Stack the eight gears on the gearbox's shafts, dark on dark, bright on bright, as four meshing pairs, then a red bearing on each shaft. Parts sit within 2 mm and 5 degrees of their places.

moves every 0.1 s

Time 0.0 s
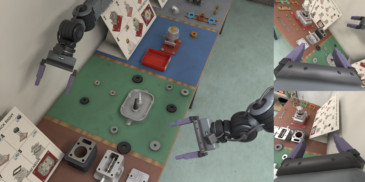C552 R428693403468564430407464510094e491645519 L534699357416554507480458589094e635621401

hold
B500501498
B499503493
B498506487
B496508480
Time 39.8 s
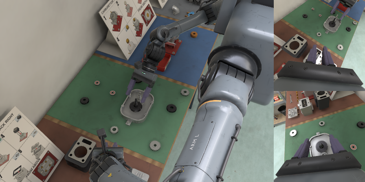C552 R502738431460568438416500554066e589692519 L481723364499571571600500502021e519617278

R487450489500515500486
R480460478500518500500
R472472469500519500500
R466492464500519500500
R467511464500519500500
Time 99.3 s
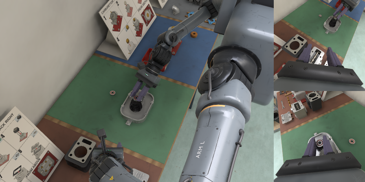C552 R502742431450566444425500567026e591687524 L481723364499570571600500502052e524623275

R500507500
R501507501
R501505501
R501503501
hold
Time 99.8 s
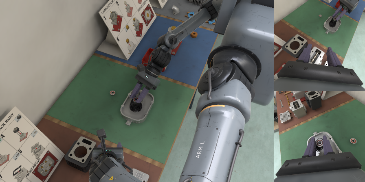C552 R502745431450566444425500567026e591688523 L481723364499570571600500502052e524623275

hold
R501501501501500499510
R501501501501500500509
hold
hold
hold
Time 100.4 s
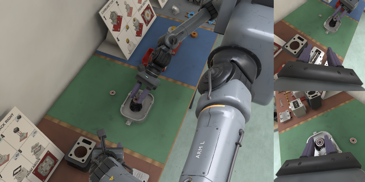C552 R502746431450566444425500567035e591688523 L481723364499570571600500502052e524623275

hold
hold
hold
R497491502
R492483507
R479489518500502499500
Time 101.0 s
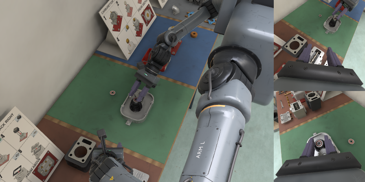C552 R501742433450566444425499567035e590687525 L481723364499570571600500502052e524623275

R468501528501503499500
R463508532501504499500
R464513532500504499500
R466518532500504499500
R468520530501505500506
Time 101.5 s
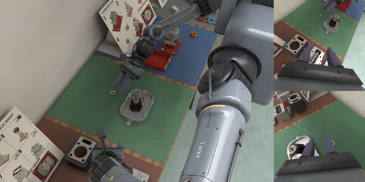C552 R483746447448567448430500571035e581684524 L481723364499570571600500502052e524623275

R475520523501504500500
R483519515501503500500
R492515508
R497510503
R499505501500501499500
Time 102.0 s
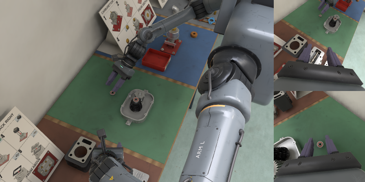C552 R473756456445568452434500575041e577685520 L481723364499570571600500502052e524623275

R500502500
R500500500
hold
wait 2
R500504498
R500507496
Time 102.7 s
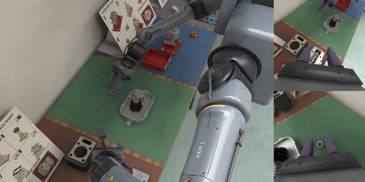C552 R473757456445568452434500575041e576686520 L481723364499570571600500502052e524623275

R501509497
R501509499
R500511500
R500512500
R500510500
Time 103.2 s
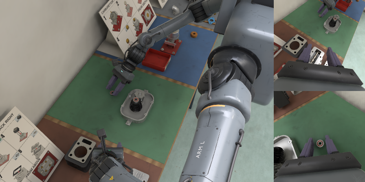C552 R473762455445568452434500575041e576688517 L481723364499570571600500502052e524623275

R500506500
R500502500500500501500
hold
hold
R499500500500500500475
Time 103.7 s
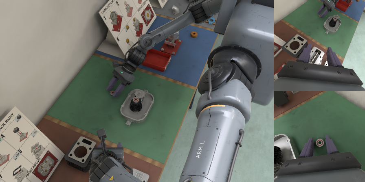C552 R473764455445568452434500575041e576688517 L481723364499570571600500502052e524623275

hold
R500500500
hold
hold
hold
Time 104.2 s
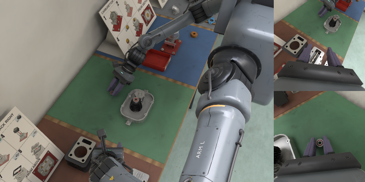C552 R473764455445568452434500575026e576688517 L481723364499570571600500502052e524623275

hold
hold
R505490498500499500500
R511478495
R521470491500498500500e517495514
R530467486500496500500e521494516
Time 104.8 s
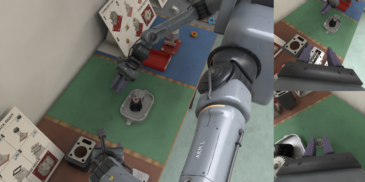C552 R480754452446568451432500574026e580686521 L481723364499570571600500502052e524623275

R535467483500496500500e521492516
R536468483500496500500e520491515
R537471482500495500500e520492513
R538476482499496499500
R533486485499497499500
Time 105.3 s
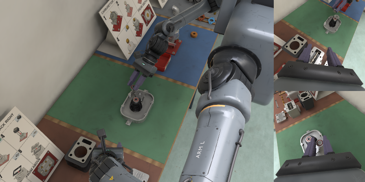C552 R501738444450568447427500569026e592682529 L481723364499570571600500502052e524623275

R526497488500497500500
R515504492
R506506497500499500500
R501504500
hold
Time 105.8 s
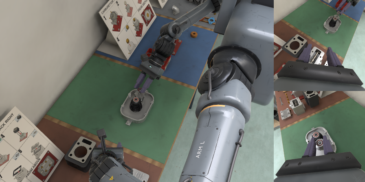C552 R506740441451569446426500567026e596682530 L481723364499570571600500502052e524623275

hold
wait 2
R500503499
R500505499
R500506499
R500507500
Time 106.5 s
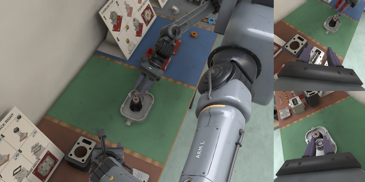C552 R506742441451569446425500567026e596683529 L481723364499570571600500502052e524623275

R500507500
R500506500
R500506500
R500506500
hold
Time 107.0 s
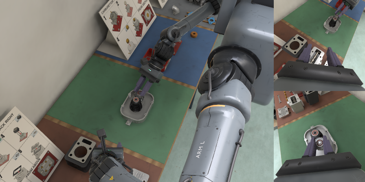C552 R506745441451568446425500567026e596684528 L481723364499570571600500502052e524623275

hold
R500501500500500500510
R500501500500500500508
hold
hold
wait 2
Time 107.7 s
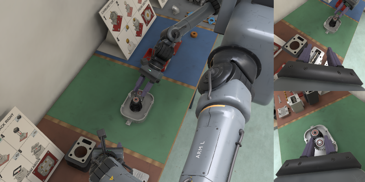C552 R506745441451568446425500567034e596684528 L481723364499570571600500502052e524623275

R500500500
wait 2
R502489503
R505476506
R510465511
R513460514
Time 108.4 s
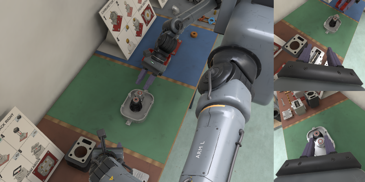C552 R509734444451568446426500567034e598680532 L481723364499570571600500502052e524623275

R513465514
R511474511
R507486507
R504495504
R502499502
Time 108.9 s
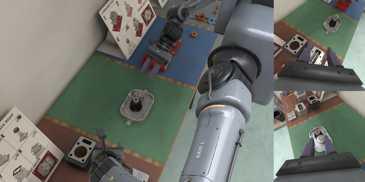C552 R514724449451568446426500567034e603672538 L481723364499570571600500502052e524623275

hold
R500500500
hold
hold
hold
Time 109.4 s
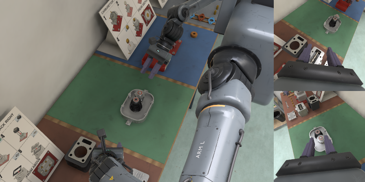C552 R514724449451568446426500567034e603671539 L481723364499570571600500502052e524623275

hold
hold
